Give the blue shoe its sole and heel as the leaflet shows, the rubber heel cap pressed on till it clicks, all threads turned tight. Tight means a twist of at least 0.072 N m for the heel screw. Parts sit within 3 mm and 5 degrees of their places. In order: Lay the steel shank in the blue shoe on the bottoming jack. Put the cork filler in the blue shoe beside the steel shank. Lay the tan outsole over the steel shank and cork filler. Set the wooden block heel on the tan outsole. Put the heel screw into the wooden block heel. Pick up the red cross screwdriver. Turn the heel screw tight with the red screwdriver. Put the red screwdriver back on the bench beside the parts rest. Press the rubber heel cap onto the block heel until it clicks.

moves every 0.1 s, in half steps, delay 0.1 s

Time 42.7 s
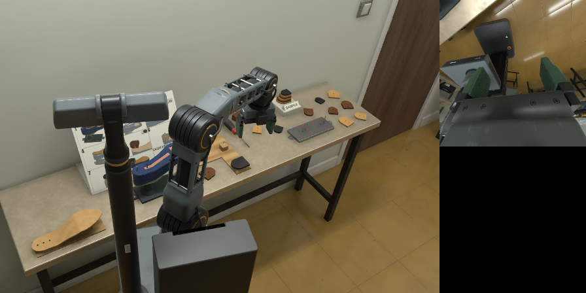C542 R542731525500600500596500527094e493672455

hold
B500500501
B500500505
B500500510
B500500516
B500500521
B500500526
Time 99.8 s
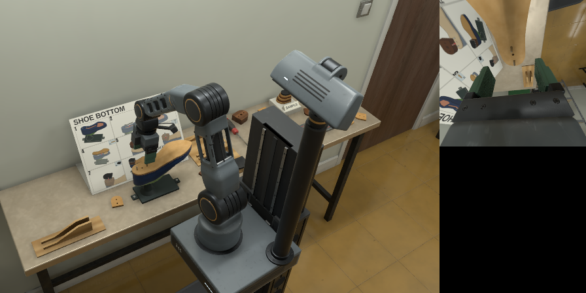C542 R448770535490599494555501417076e501675484

R499476502
hold
hold
hold
B497500499
B488500498
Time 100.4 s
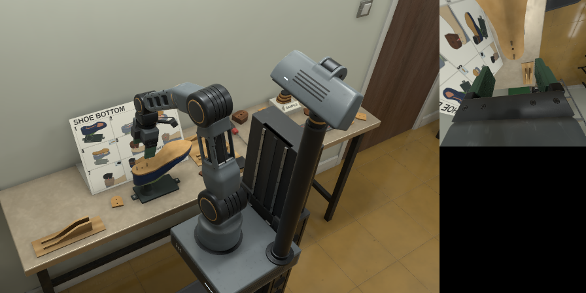C542 R448767535490599494555500417076e502675483

B474500497
B460500499
B449499501
B442499498
B437499495
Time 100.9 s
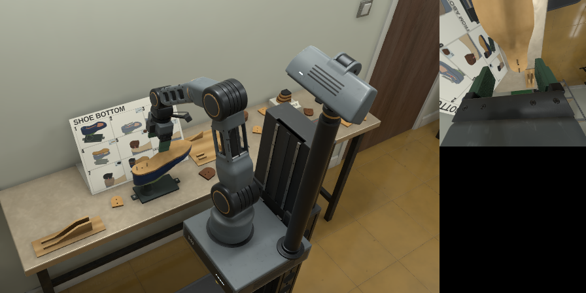C542 R465767548490599494553500415076e520675496

B435499492
B437499493
B443499492
B452499493
B464499494
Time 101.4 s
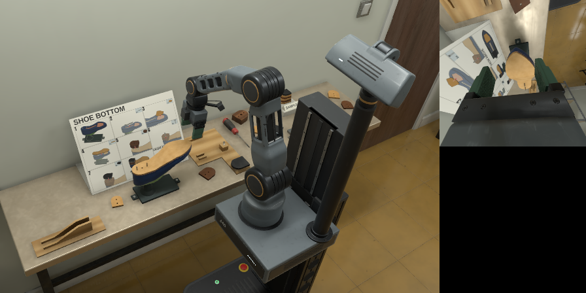C542 R493767568490599495550500413076e545675514

B477499495
B490499495
B498499488
B501499474
R502500501 B501499457
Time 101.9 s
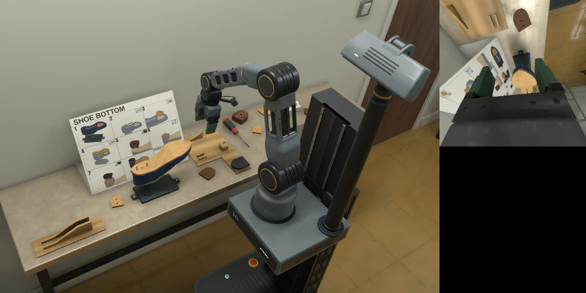C542 R501767573490599495549500413076e551675517

B500499443
B500499433
B500499427
B500499425
B500499427
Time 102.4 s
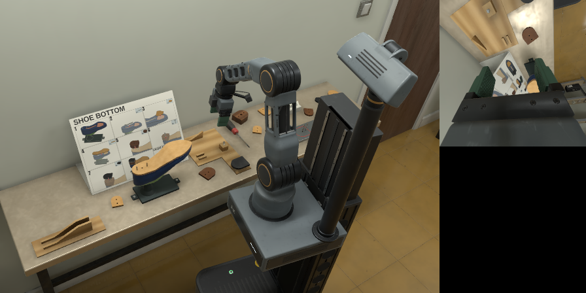C542 R518767589489599497528500404076e554675523

B500499433
B500499442
B500499455
B500499470
B500499486
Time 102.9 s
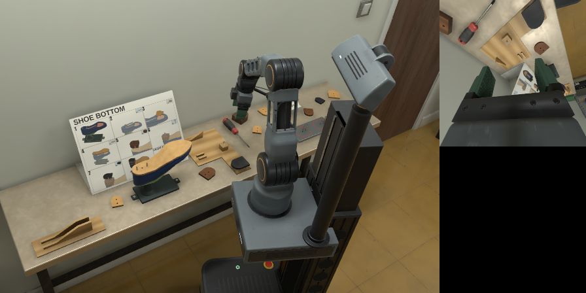C542 R536767599489599499507500400076e557675527

R498500499
hold
hold
hold
R504496511501490498510 B500500500
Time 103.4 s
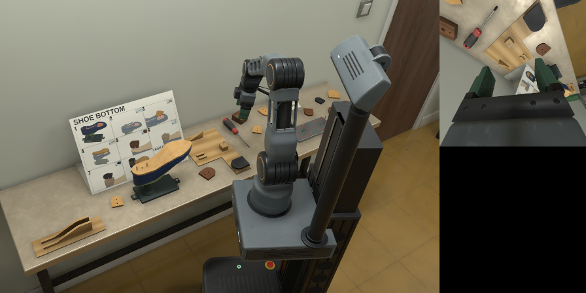C542 R537767600489599500506500400076e557675527

R511496526500478497500
R519516550499456494500
R525540572502436491500
R526552581506420489500
R523552578507412490500
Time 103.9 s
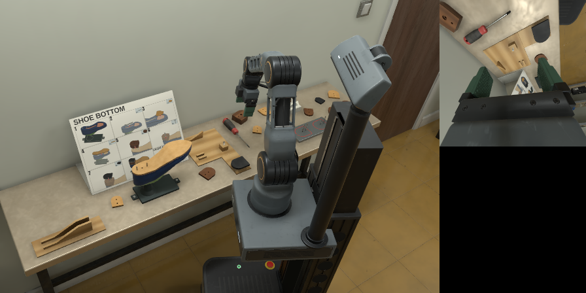C542 R541771609493600497534500406086e556678537

R520546573509410492500
R516544571510410490500
R513540565512408491500
R510538563514408495500
R510540563514408498500
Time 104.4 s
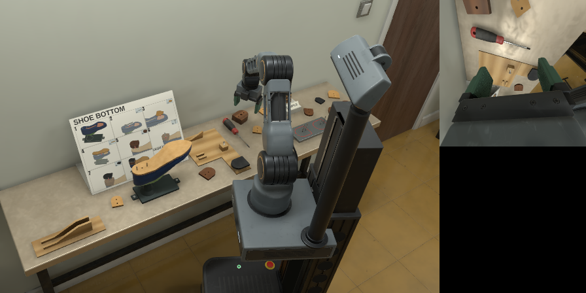C542 R546783628501600502591500459086e555689554

R510542566514410498500
R508546569514410501500
R507550573513410503500
R506562578512412504500
R506570575511418506500
